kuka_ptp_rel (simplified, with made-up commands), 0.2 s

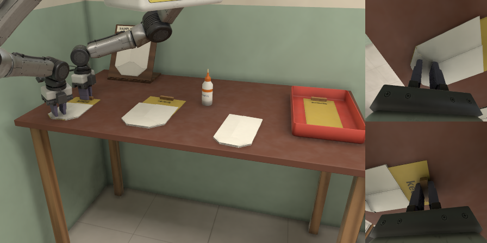R joints 42 0 -76 57 42 -75 28, 481 44 18, 1 0 -100, 50 -87 0, 13. L joints 33 41 -79 100 31 -66 65, 400 201 23, 21 0 -98, -3 -100 0, 20. Torso joints 512. Base. Camera -744 636 516, 66 -62 -43, -69 -73 0

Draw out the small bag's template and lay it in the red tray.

R: PTP_REL {A1 0.13, A2 0.33, A3 0.17, A4 -0.14, A5 0.21, A6 0.14, A7 -0.49}
R: GRIP(0.0)
